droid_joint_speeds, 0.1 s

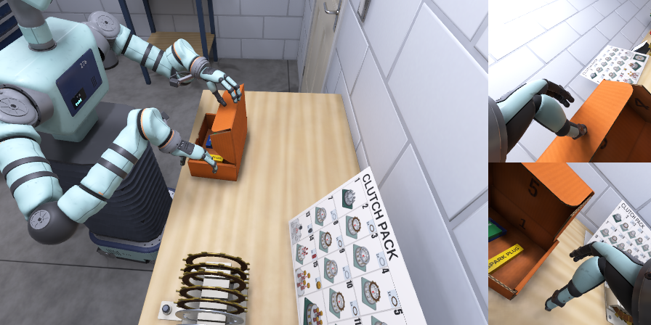R joints 59 57 -41 120 81 -105 101, 509 -163 120, 0 11 -99, 100 -2 0, 81, tips 12 -10 103, 17 88 104, 3 89 105. L joints 58 19 -26 112 37 -87 58, 577 -4 240, 55 -27 -79, -72 32 -61, 44, tips 12 -7 104, 18 -64 105, 3 -64 105. Torso joints 230. Base. Camera 736 -638 745, -12 63 -77, 98 17 -1

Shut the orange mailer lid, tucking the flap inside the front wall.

[-0.11, -0.02, 0.35, -0.57, 0.07, 0.63, -0.70, 0.00, 0.000, 0.000, 0.000, 0.000, 0.000, 0.000, 0.000, 0.000, 0.000, 0.37, -0.09, 0.10, -0.38, 0.74, -0.81, 0.25, 0.30, -0.003, 0.017, -0.001, 0.000, -0.014, 0.000, 0.000, -0.011, 0.000, 0.002, 0.000, 0.000, 0.00]
